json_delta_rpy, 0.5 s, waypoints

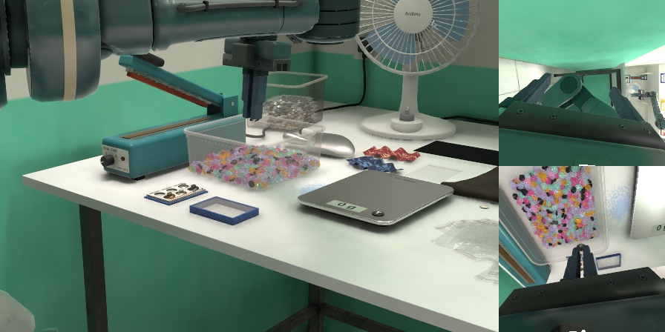R 337 -546 876, -5 9 -99, -86 -50 -1, 7. L 78 344 513, 80 -57 -18, -8 -41 91, 110. Base. Camera -788 -144 1125, 91 -32 -28, -33 -94 0

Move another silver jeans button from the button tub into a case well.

{"right": {"position": {"x": -11.4, "y": 103.1, "z": -24.0}, "rotation": {"roll": -3.3, "pitch": -1.4, "yaw": -0.5}, "grip": 0.00}, "left": {"position": {"x": 0.0, "y": -0.1, "z": -0.1}}}
